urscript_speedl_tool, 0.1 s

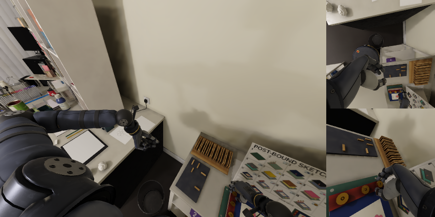R 396 749 160, 0 100 0, -17 0 99, 20, tips 15 28 124, 24 63 125, 5 64 125, -10 43 56, -22 42 51. L -43 504 324, 87 49 -10, 48 -87 -6, 17, tips 15 -31 125, 24 -62 126, 6 -63 125, -10 -40 66, -21 -39 60. Base. Camera 809, 0 64 77, 100 0 0

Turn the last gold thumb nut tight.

speedl(in_tool([-0.008, -0.005, 0.000, 0.09, -0.05, -0.73]), a=5) # right
rq_move(200) # right
set_thumb([0.000, 0.000, 0.000]) # right
set_index([0.000, 0.000, 0.000]) # right
set_middle([0.000, 0.000, 0.000]) # right
set_ring([0.000, 0.000, 0.000]) # right
set_little([0.000, 0.000, 0.000]) # right
speedl(in_tool([0.000, 0.000, 0.000, 0.00, 0.00, 0.00]), a=5) # left
rq_move(211) # left
set_thumb([0.000, 0.000, 0.000]) # left
set_index([0.000, 0.000, 0.000]) # left
set_middle([0.000, 0.000, 0.000]) # left
set_ring([0.000, 0.000, 0.000]) # left
set_little([0.000, 0.000, 0.000]) # left
set_base([0.000, 0.000, 0.00])
